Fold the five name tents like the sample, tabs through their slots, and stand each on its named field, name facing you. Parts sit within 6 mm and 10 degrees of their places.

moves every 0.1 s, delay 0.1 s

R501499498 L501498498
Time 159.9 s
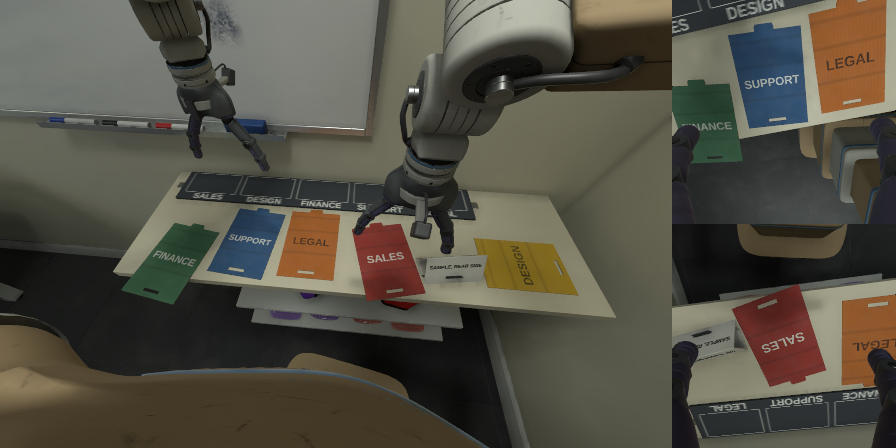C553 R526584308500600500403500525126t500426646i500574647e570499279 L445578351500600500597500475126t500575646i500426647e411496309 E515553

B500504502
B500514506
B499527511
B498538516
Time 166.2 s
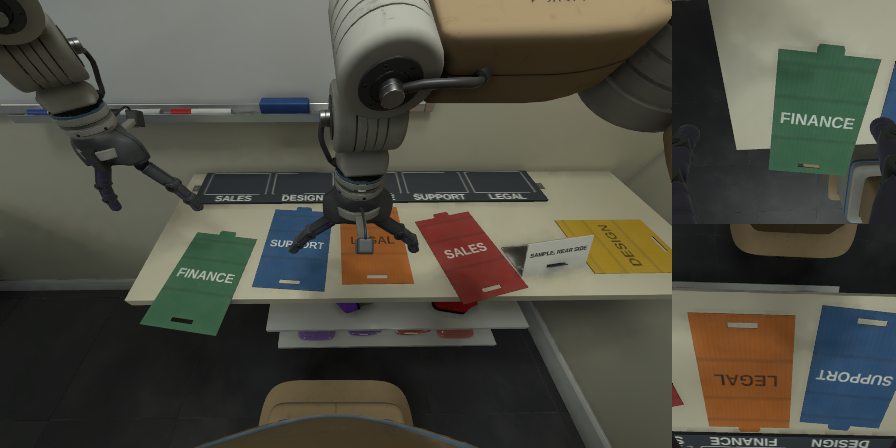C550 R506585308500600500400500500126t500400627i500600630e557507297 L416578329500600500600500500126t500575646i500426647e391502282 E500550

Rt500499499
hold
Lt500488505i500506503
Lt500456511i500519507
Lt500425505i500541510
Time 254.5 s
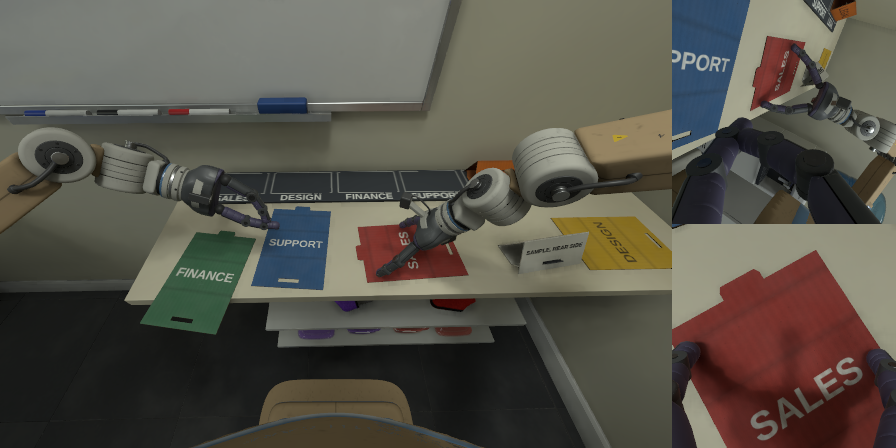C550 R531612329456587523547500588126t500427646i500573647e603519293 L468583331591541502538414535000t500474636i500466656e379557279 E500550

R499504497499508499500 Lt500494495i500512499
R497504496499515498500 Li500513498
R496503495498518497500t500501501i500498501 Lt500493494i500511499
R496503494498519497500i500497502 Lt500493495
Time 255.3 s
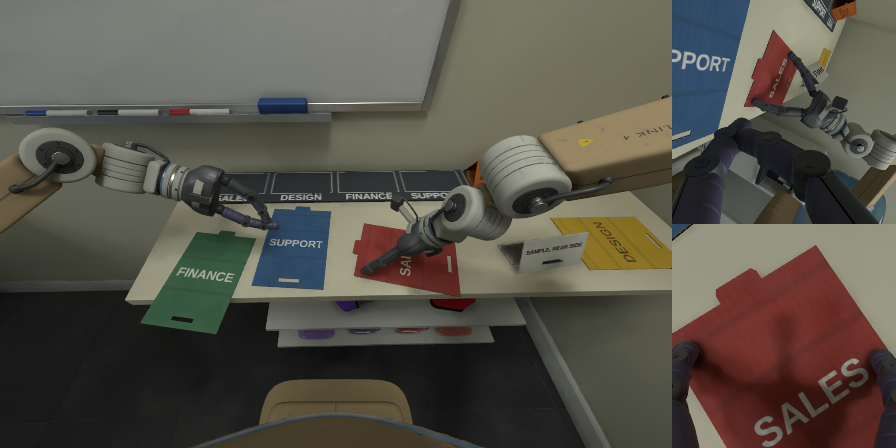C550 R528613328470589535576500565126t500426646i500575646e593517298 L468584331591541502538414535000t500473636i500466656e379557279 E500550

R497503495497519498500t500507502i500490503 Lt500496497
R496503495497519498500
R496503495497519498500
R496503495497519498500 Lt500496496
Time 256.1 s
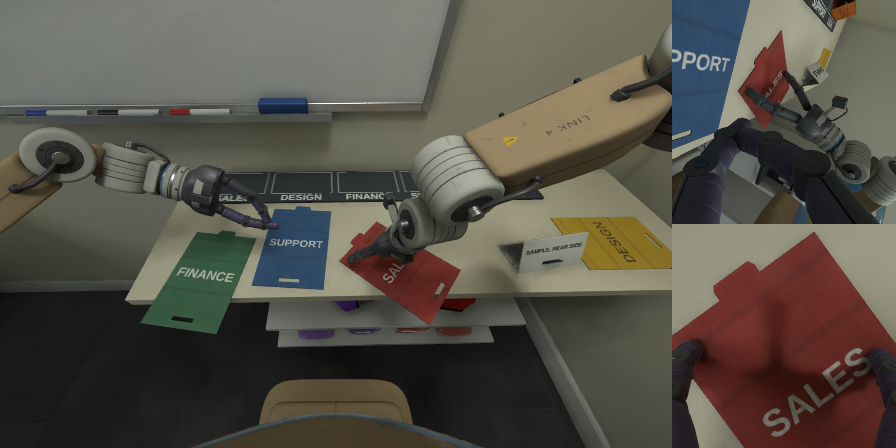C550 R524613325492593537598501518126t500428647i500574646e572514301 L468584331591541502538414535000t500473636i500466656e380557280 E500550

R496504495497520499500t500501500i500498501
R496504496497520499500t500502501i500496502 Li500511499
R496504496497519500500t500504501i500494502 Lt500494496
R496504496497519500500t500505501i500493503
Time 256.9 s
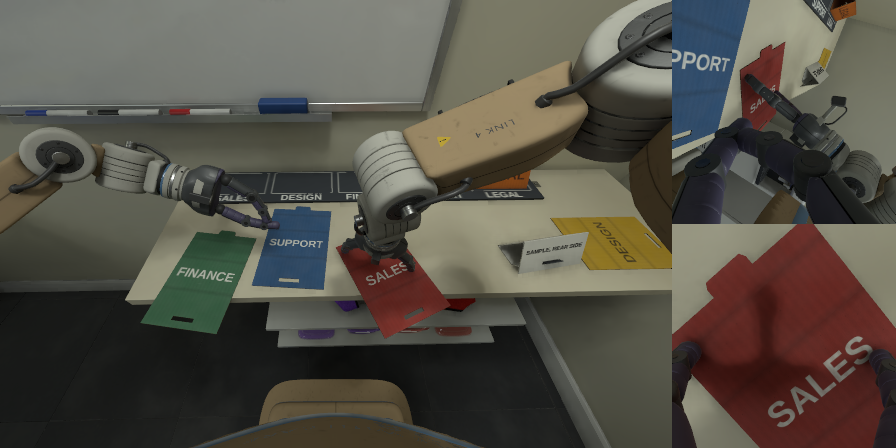C550 R521613322510595529594500466126t500428646i500574646e558517301 L468583331591541502538414535000t500473636i500466656e380557280 E500550

R497504496497520501500t500504501i500494502e484502497 Li500512499
R498504496498518501500t500503501i500495502e486501497
R499504498498512500500t500502500i500497501e490501498
R500504498499505500500
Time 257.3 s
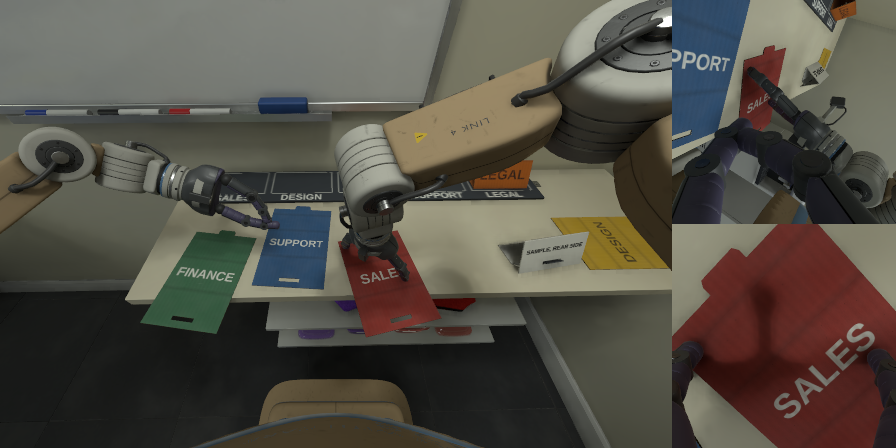C550 R519613321515596522582500443126t500429646i500573646e553516300 L468583331591541502538414535000t500473637i500466656e380557280 E500550

Rt500499500i500498501
hold
R501504498500503500500 Li500511500
R500504497500509500500t500498500 Lt500496495
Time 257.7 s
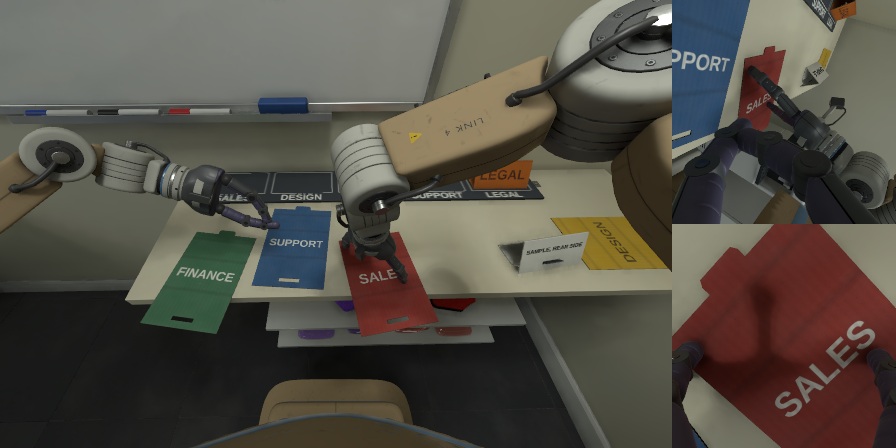C550 R519613321515597521580500440126t500429646i500573647e552516299 L468583331591541502538414535000t500473637i500466656e380557280 E500550

R498504496499515500500
R497504494499517500500 Li500512500
R497504494500515500500i500498501e486505497 Lt500495495
R499503496500510500500 Li500513499
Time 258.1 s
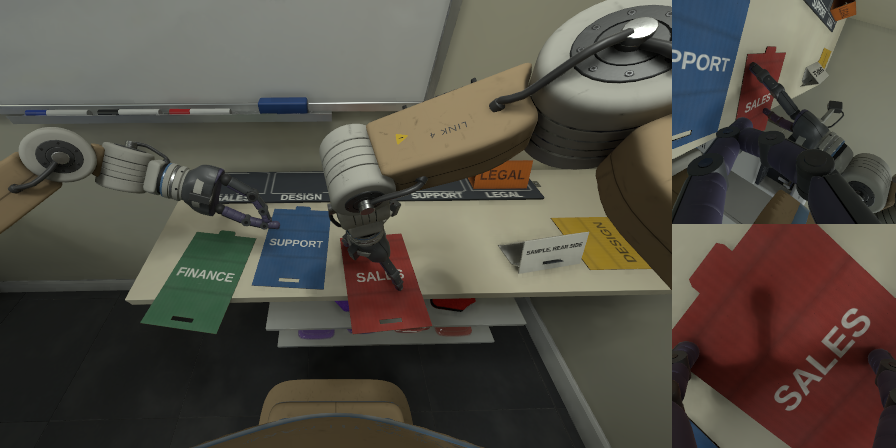C550 R517613319519597517567500426126t500426646i500574646e549517299 L468583331591541502538414535000t500475636i500466657e380557280 E500550

R500503498500505500500 Li500512499
Rt500502501i500497501 Lt500492494i500511499
Rt500503501i500495501 Lt500493495
R501501498 L506499500i500512498
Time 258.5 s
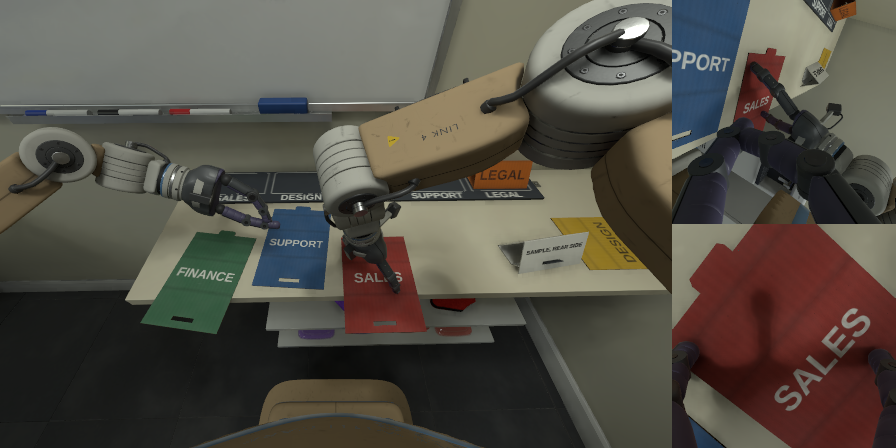C550 R517613319520597517564500423126t500427646i500574646e547517298 L468583331591541502538414535000t500474636i500467656e380557280 E500550

R501494498502500503500t500502501i500496501 L526502504t500493494i500511499
R504485498505498507500t500501500i500492500 L547504509i500512499
R514480496509496514500i500488500 L557504510t500495496i500511499
R522479493512494519500i500489500 L557504510
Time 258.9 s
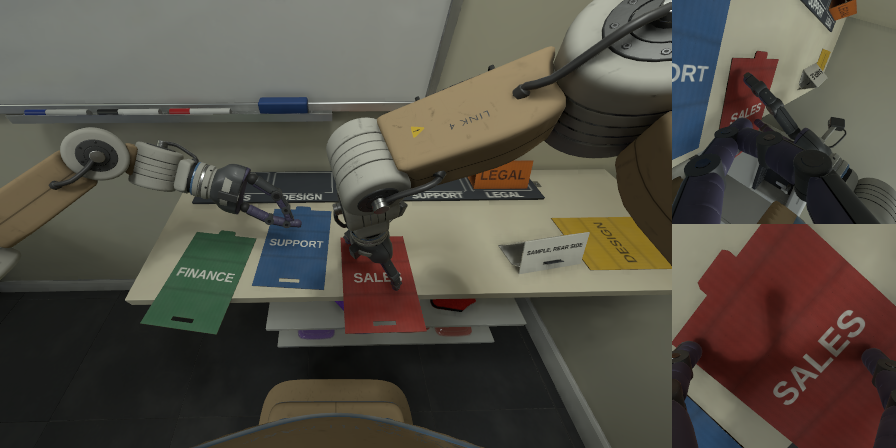C550 R518609318512597522565509425122t500428646i500567647e552514298 L482585334591540501538414535000t500473636i500466656e387558284 E500550

R525481489514492522500i500489500 L557507510
R525484489514492523500i500489500 L554512510
R526488493513492522500i500489499 L549521509500498500500
R527491498513491522500i500489500 L544529508
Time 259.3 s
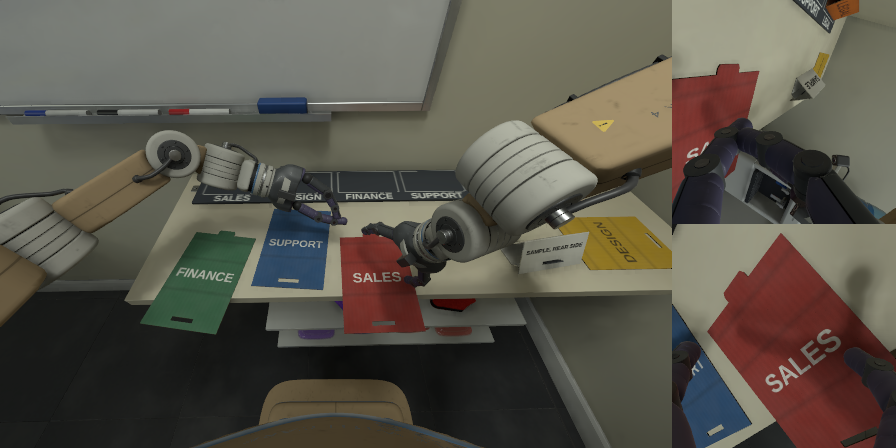C550 R527602316478588541564545438109t500428646i500553647e582511298 L505590339591540501538414535000t500473636i500466656e404561294 E500550

R526494503513492521500t500504501i500499500e603553451 L530530505
R527496506513493521500t500511501i500495500e596560429 L518528503i500511500
R527496498514492521500t500512500i500495500 L507522501t500495495
R530497486515492522500t500514499i500495500 L502518499501499500500
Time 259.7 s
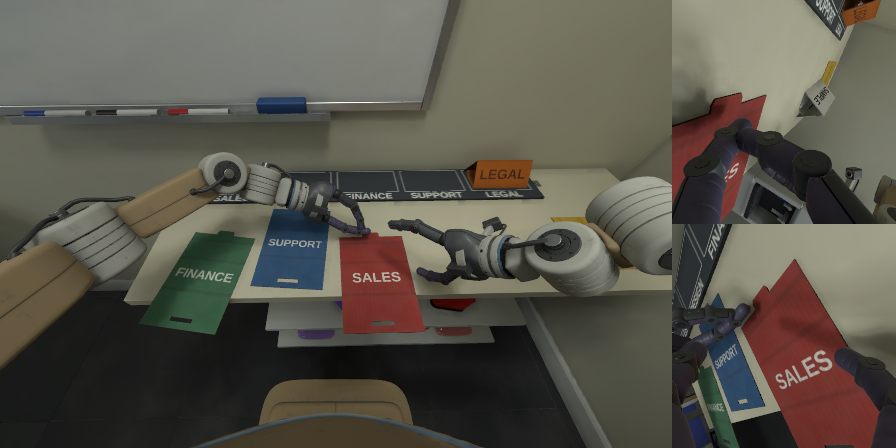C550 R537599317448568551551573455094t500435647i500546647e623530279 L517602341591541501538414536000t500473636i500466656e417564296 E500550

R530502461516492523500t500512499i500497500 L499513498
R527510441516492523500t500511500i500498500 L498510499t500495496i500513499
R524527451516494521500t500510500 L498509500t500494495i500512499
R516546475514494518500t500509500e492535514 Lt500493494i500512499
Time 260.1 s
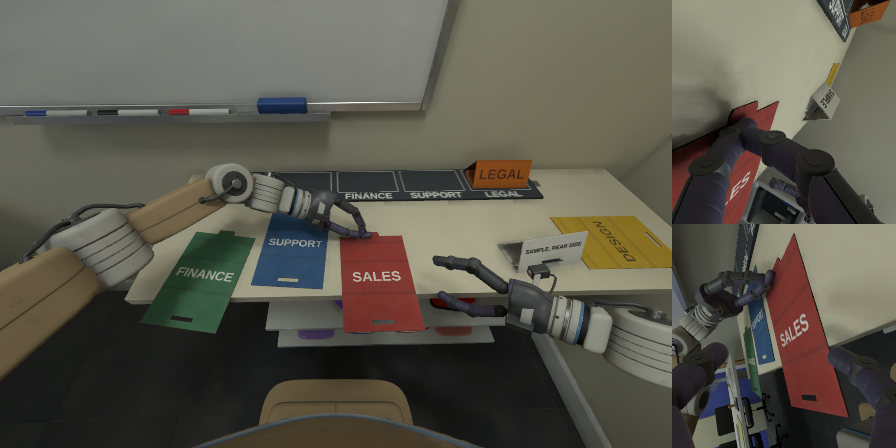C550 R549601300425536556528593477075t500450646i500542647e641542241 L517606342592540502537414535000t500476638i500471656e419567296 E500550

R507557488512494516500t500499500i500495500e482556530 Lt500493493i500514499
R501561491510494514500t500499500i500499500 Li500516499
R488555493509495512500t500502500i500498500 L499506500i500517499
R473547494507496510500t500508500i500494500 Lt500491492i500519499
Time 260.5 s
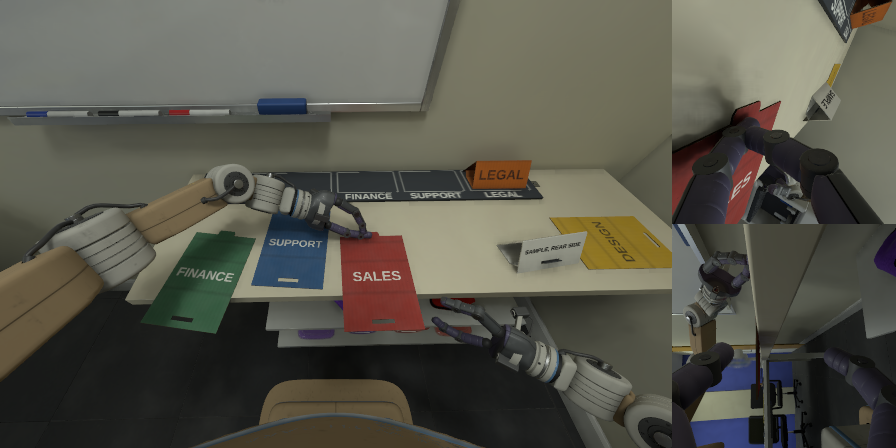C550 R552625295416510553508600494069t500453646i500539647e634563248 L517607342592540502537414536000t500478639i500473656e420566296 E500550

R457529497504498506500t500501500i500501500 Lt500488490i500519498
R444511501t500501500i500503500 Lt500486487i500521498
R439502503 Lt500488489i500508500
R443500501 Lt500486488i500504500
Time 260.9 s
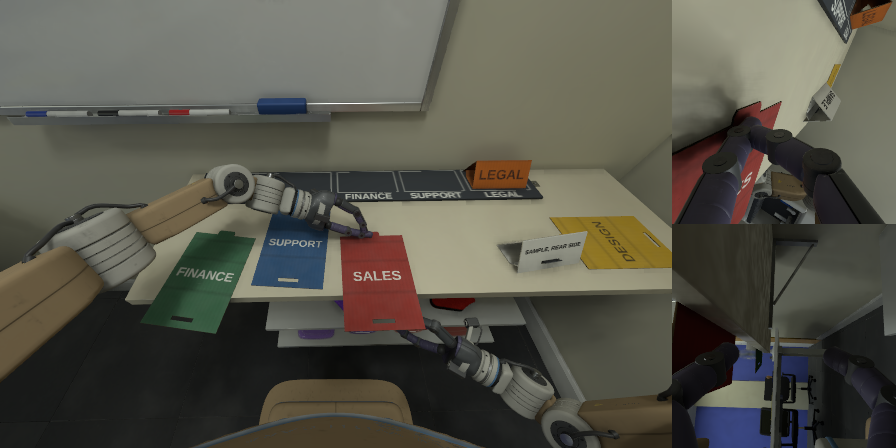C550 R533635295414500551500600500065t500457646i500539647e618584252 L517607342592540502537414535000t500481640i500474658e420567296 E500550

R462499500 Lt500488489i500503500
R485499500 Lt500487489i500504500
Lt500487488i500508500
Lt500486487i500510499
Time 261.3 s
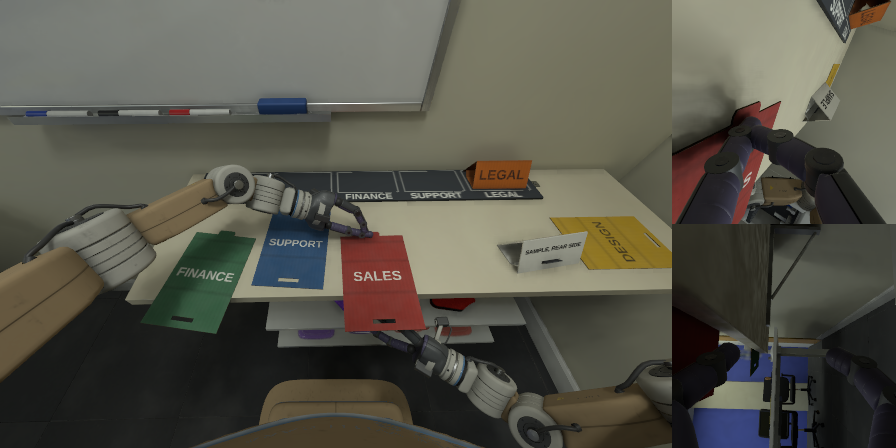C550 R520636295414500551500600500066t500458646i500540647e611589255 L517607342592540502536414535000t500481639i500473658e420567296 E500550

Li500511499
Lt500487488i500512499
R499498499 Lt500485487i500516498
R499499500 Li500517498
R499499500 Li500518497
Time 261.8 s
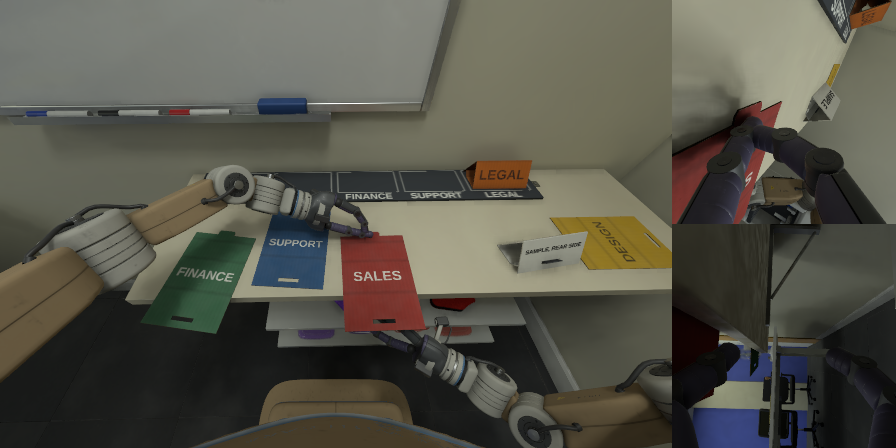C550 R520635295414501551500600500066t500458646i500540647e611589255 L517607342592540502537414535000t500482640i500475658e420567296 E500550

Li500520497
Li500522496
Li500507500
R500490499e504495506 Li500503500
R501472497498500500500 Li500501500
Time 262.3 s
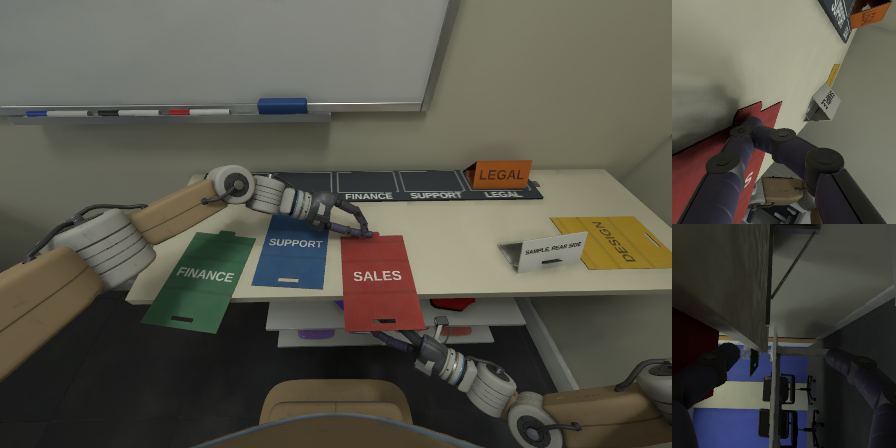C550 R520635295414501551500600500066t500458646i500540647e611589255 L517607342592540502536414535000t500482640i500474658e420567296 E500550

R502457498495500500500 Lt500486487i500503500
R501452501493500500500 Li500507500
R499451506492499500500 Lt500485487i500510500
R499452512491499501500
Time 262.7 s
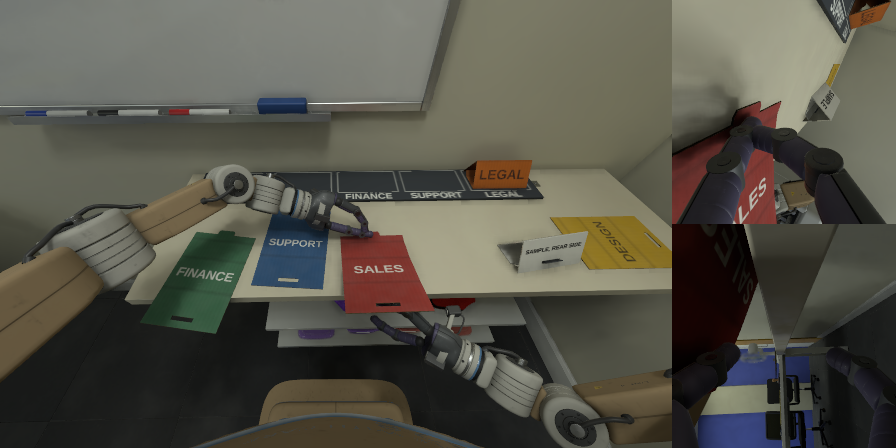C550 R520617296414505551501600491066t500458646i500541647e620579259 L517607342592540502536414535000t500482640i500474658e420567296 E500550

R499454518490499501500e516466511 Li500512499
R499458523490499500500e512466514 Li500514498
R499461529490500500500e509467514 Lt500483485i500518498
R499465535490500500500 Li500521497
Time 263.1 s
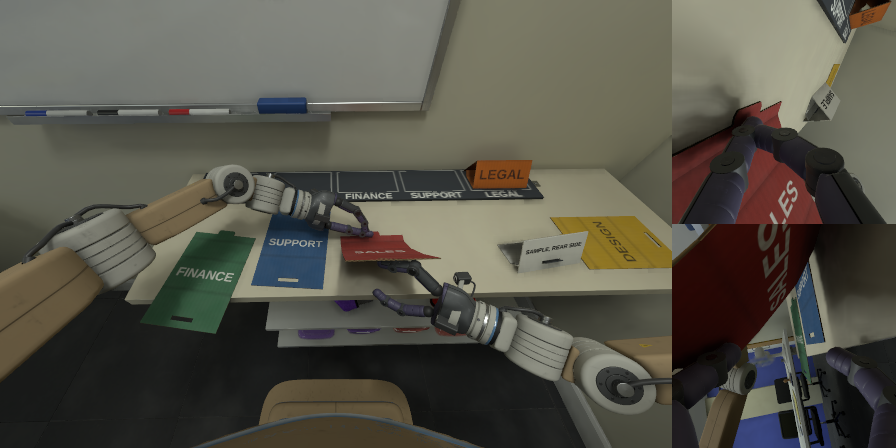C550 R520598304414513549501597476065t500459646i500541647e628564263 L517607342592540502536414535000t500483640i500475658e420567296 E500550

R499471539490499500500 Li500516498
R499477543490500499500 Lt500483485i500509499
R498483545489500499500 Lt500481483i500505500
R498490546489500500500 Lt500483485i500506500
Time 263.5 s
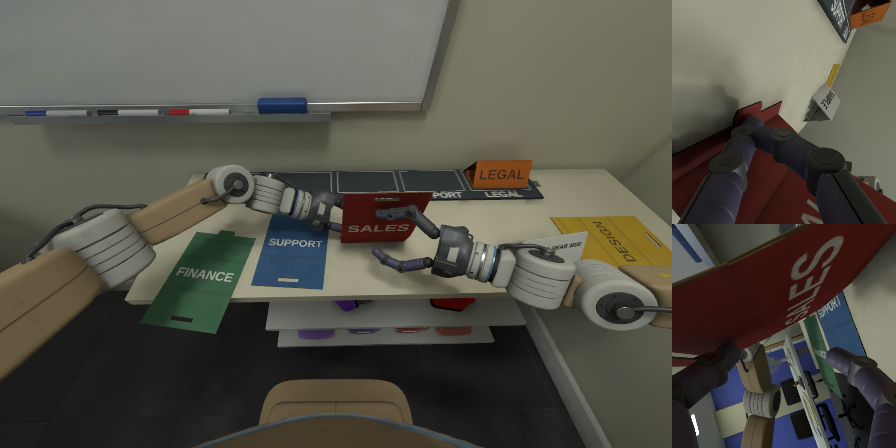C550 R519588322414520547501592462065t500459646i500541647e628552270 L517607342592540502536414535000t500482640i500475658e420567296 E500550

R499496542490500500500e485487523 Lt500485487i500510499
R499499533493500499500e487489519
R499501521495501499500 Li500511499
R499500508 Li500507499
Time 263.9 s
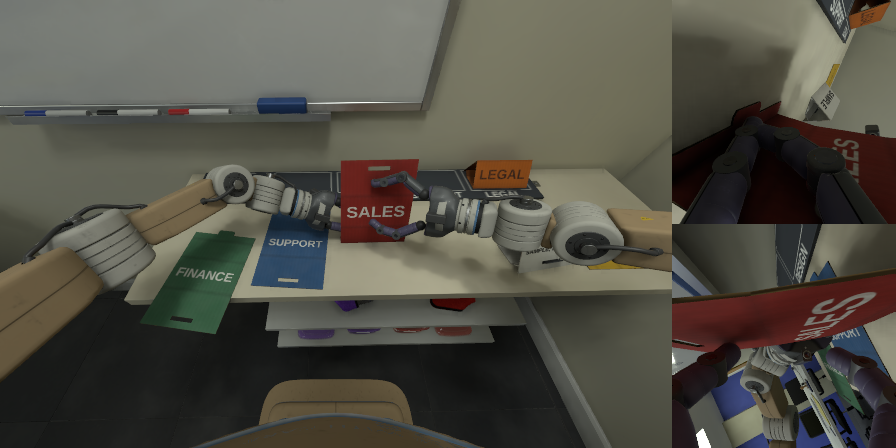C550 R519587338414526543501587450065t500459646i500541647e623546278 L517607342592540502536414535000t500484641i500475658e420567295 E500550

R500499492502500500500 Lt500482485
R500497471507500500500t500499500 Lt500480483i500505500
R501499456509500500500 Li500504500
R501503451510500500500 Lt500482485i500503500
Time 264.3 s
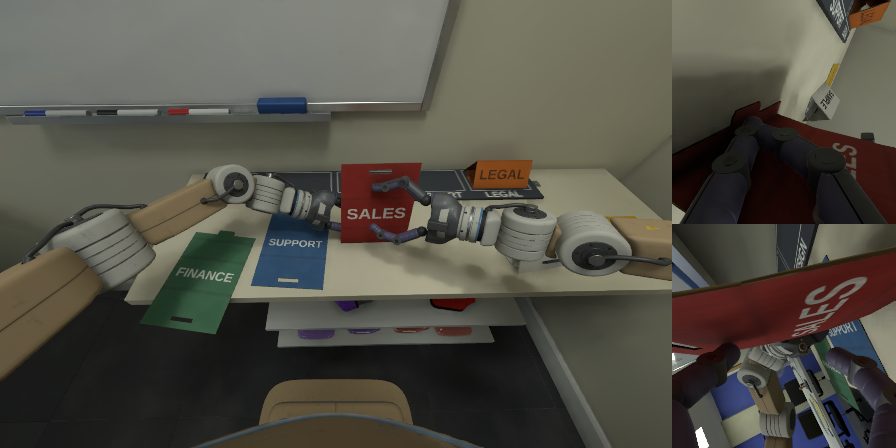C550 R519586332414524545501589455066t500458646i500541647e624547277 L517607342592539502536414535000t500484641i500474658e420567295 E500550

R500510452511500500500 Lt500483485i500505500
R500517455511500501500 Li500507499
R501524457511500501500e500527484 Li500510499
R500530461511500501500 Li500514499
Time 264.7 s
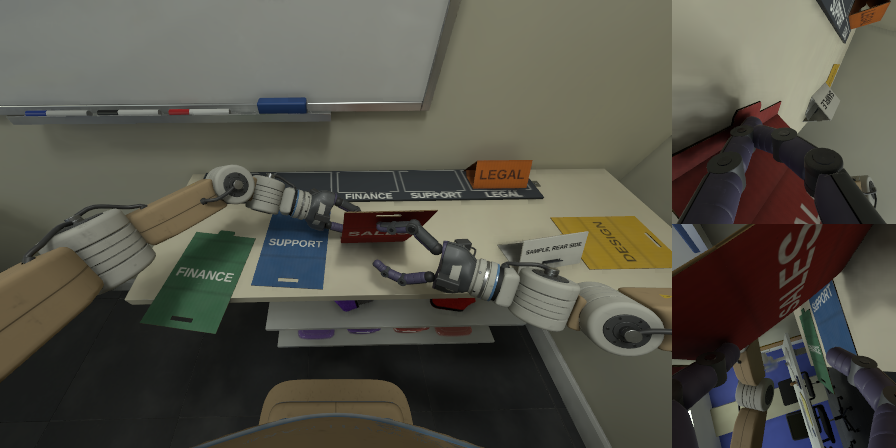C550 R520592312414517548501595469066t500458646i500541647e629555267 L517607342592540502536414535000t500482640i500474658e420567296 E500550

R499534467510500501500 Li500518498
R500539472510500501500 Li500519498
R500534478509500500500
R500516489 Li500507499
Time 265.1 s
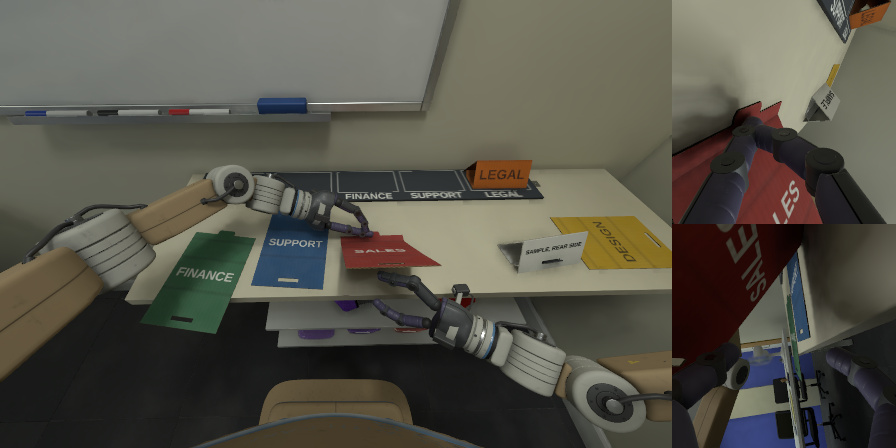C550 R520608298414509550500599484066t500458646i500541647e626568261 L517607342592540502536414535000t500483641i500475658e420567296 E500550

R499504496501500500500 Li500503500
Lt500483485
Lt500482484i500503500
Lt500485487i500506500
R499501499 Li500508499
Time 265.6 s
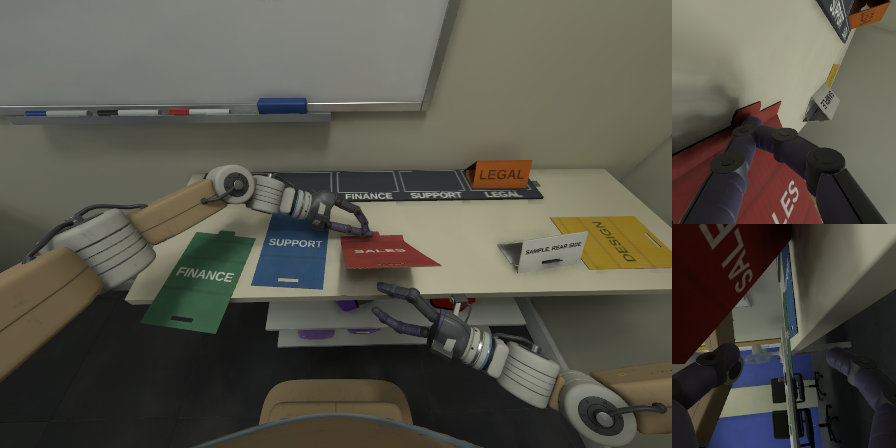C550 R520610297414507550500599486066t500458646i500541647e625572260 L517607342592540502536414535000t500483640i500474658e420567296 E500550

R496514496503499500500 L501501500i500510499
R491529493506499500500 L504496501500499501500i500514499
R488535494508500500500 L504493499i500518498
R488537496508500500500e471531499 L501492495i500515499
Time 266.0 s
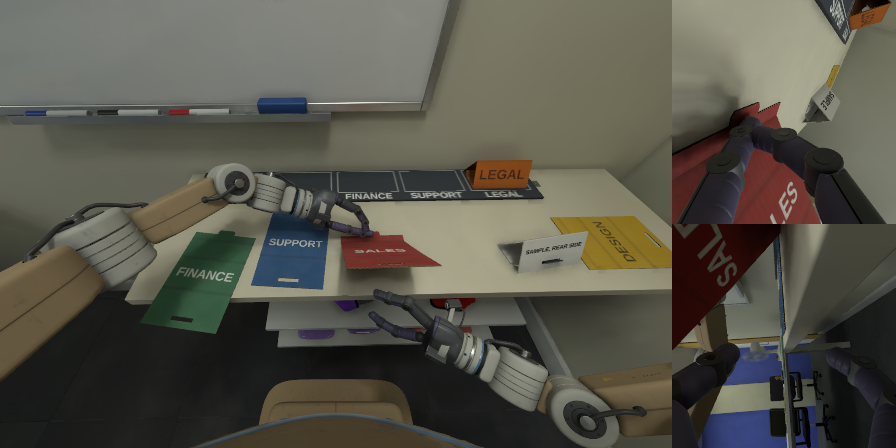C550 R518617295413505550500600491066t500458646i500541647e621577260 L518606342591540503537414536000t500482640i500472658e421566296 E500550

R487538498506500500500 L499492492t500486488i500513499
R487535501503501500500 L498493491i500507500
R492522501 L493494488t500487489i500512499
L485496484i500507500
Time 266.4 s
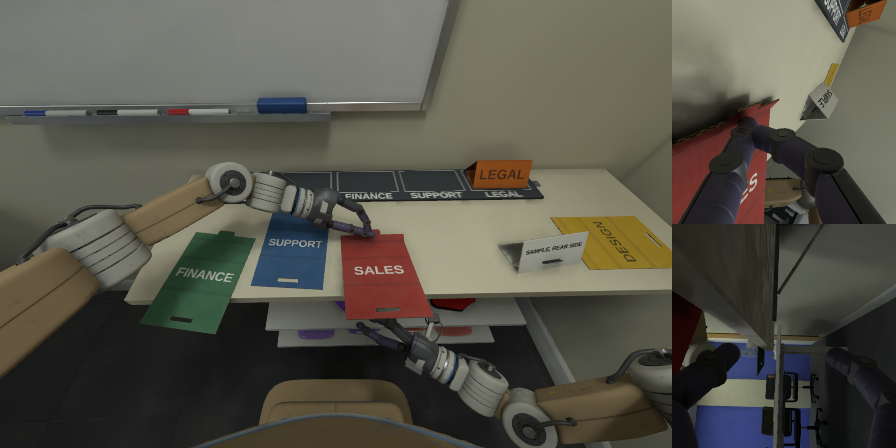C550 R513633295413499550499600500066t500458646i500541647e608590257 L518604340591541503537414535000t500482640i500470658e418567295 E500550

R500500500 L479498484500500499500t500488490i500514499
R499499500500500499500 L476502486500500498500t500487490i500507500
L478505490500501497500i500514499
R500497498t500499500i500502500 L482508492t500486489i500507499
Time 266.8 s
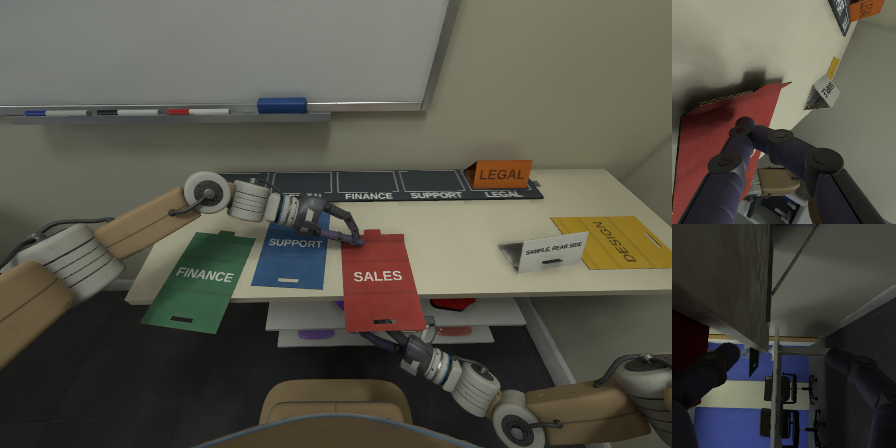C550 R513635295414500550500600500066t500458646i500541647e607592257 L510603334592540504536414536000t500481640i500468658e408570291 E500550

R501486490498500500500 L489509494t500490492i500515498
R501471482496500500500i500502500 L496509497500500499500t500489492i500512499
R500458486492500500500t500499500 L499508498t500491492i500512498
R499452497488500500500 Lt500489490i500513499
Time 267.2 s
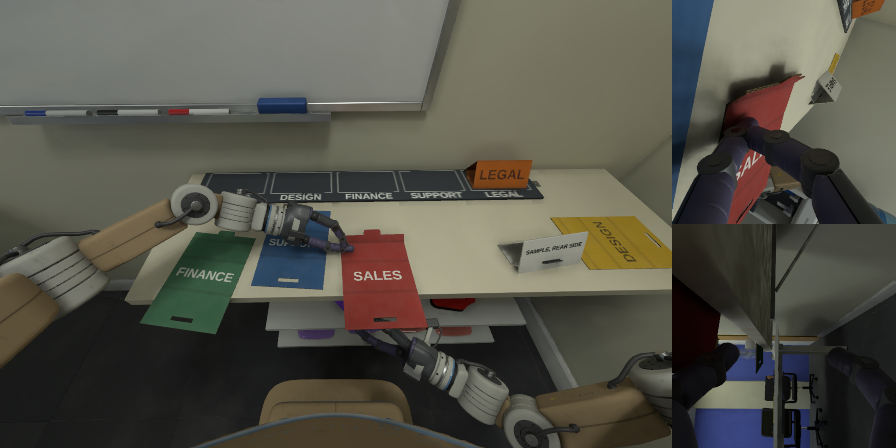C550 R513629291414502550500600497068t500457646i500542647e611588257 L505606332593537503534413535000t500479639i500472657e403573288 E500550

R499450508485499500500e523466516 Lt500490490i500515498
R499452514484499500500t500499500e519464519 Lt500488489i500515499
R499456521483500500500e515464519 Lt500489491i500518498
R499461527483501499500e511463521 Lt500490491i500519498
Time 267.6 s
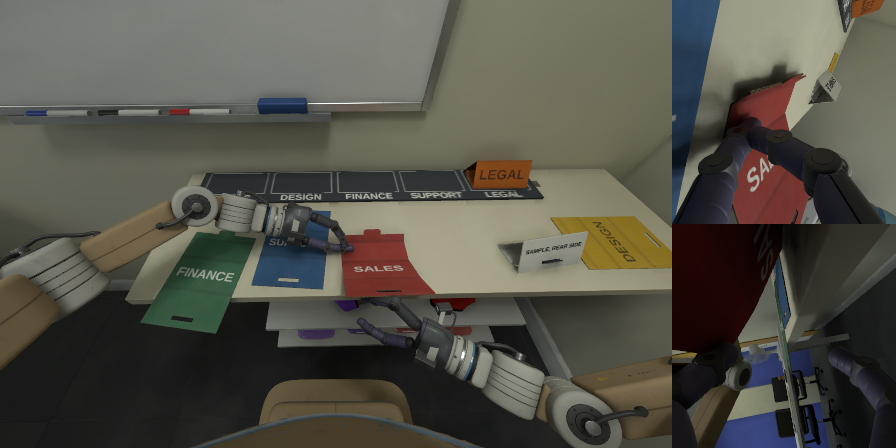C550 R513609294414513549501597475069t500457646i500543647e621574263 L505607332593537503533413535000t500480639i500474657e404573288 E500550

R498468533483502498500e505461525 Lt500484486i500514499
R498474538483503498500e500459527 Lt500487489i500510500
R498484542484505496500t500498500e494460529 Lt500486488i500508500
R498492544485507495500e487464530 Lt500485487i500505500
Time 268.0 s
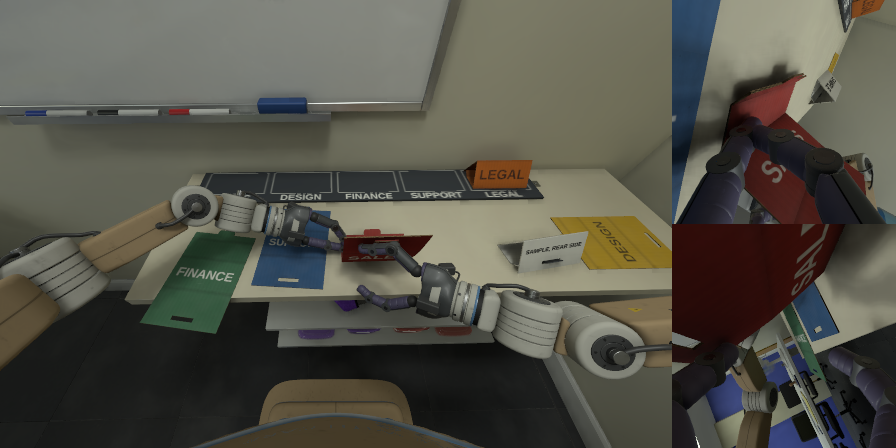C550 R512596308416527547502587451069t500457646i500543647e624558273 L505607332593537503533413535000t500482640i500474658e403573288 E500550

R498500545488509493500 Li500503500
R498506541491510492500 Lt500486488
R498507529489508493500 Lt500485487i500505500
R498504516485505494500 Lt500484486i500507499
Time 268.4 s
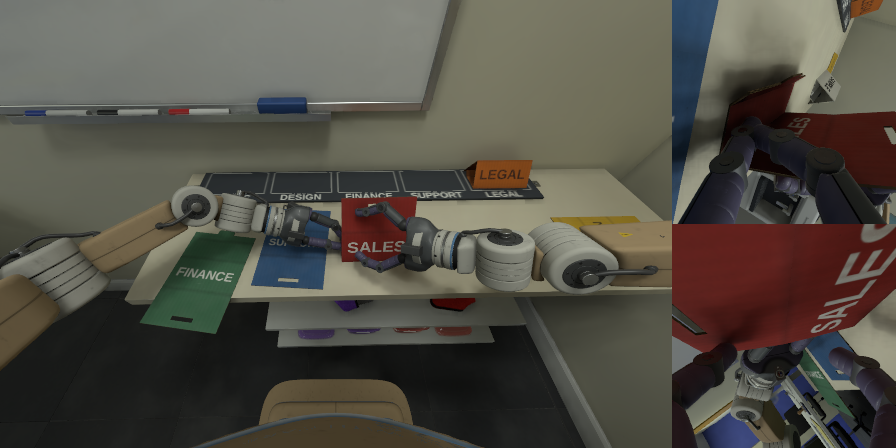C550 R511596327425543550502577437070t500456646i500543647e617546285 L505607332593536503533412535000t500482641i500474658e403573288 E500550

R499503509483504494500 Li500510499
R500504507483505494500 Lt500482484i500514499
R499504505483505494500t500501500 Lt500474485i500510499
R499504504483504493500 Lt500472482i500507500
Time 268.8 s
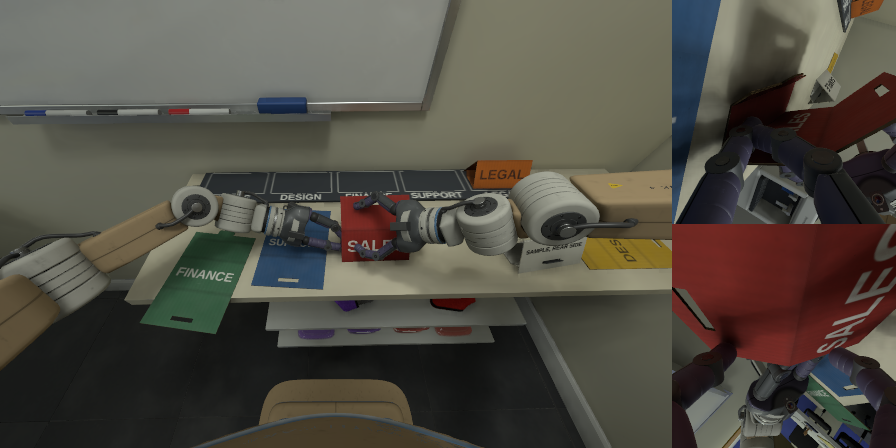C550 R511598332432560543502561421071t500455646i500543647e610537291 L505607332593536503533412535000t500482640i500474658e404573287 E500550

R499505504483503493500 Lt500473482i500507500
R499505503483502493500t500503500i500498500e477483512 Lt500485480
R499505502483502493500t500504500i500494500e477485511 Li500514499
R499505502483502494500t500505500i500492500e478491510
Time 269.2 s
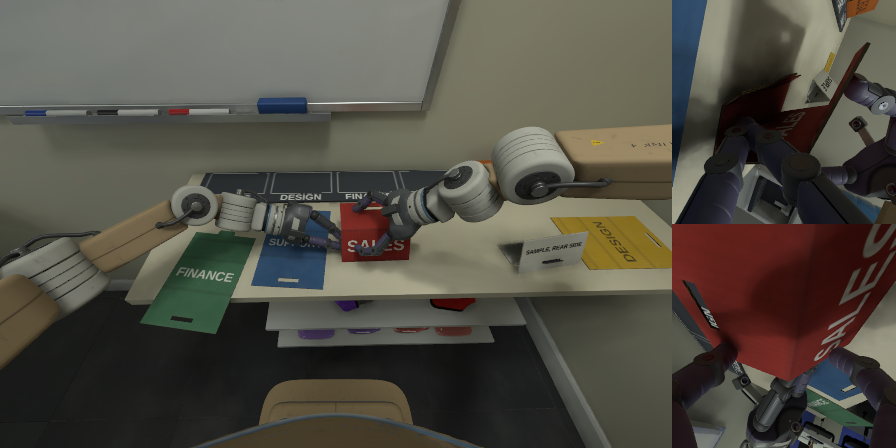C550 R511601334441575529503539408069t500457646i500542647e601529296 L506606332594535503532412535000t500477642i500469658e404573288 E500550

R499506502482501494500t500506500i500491499e475494510 Lt500481479
R500506500483501495500t500507500i500491499 Lt500480479i500506500
R500503499489501497500t500506500i500492499 Lt500480480
Rt500504500i500496500 Lt500474485
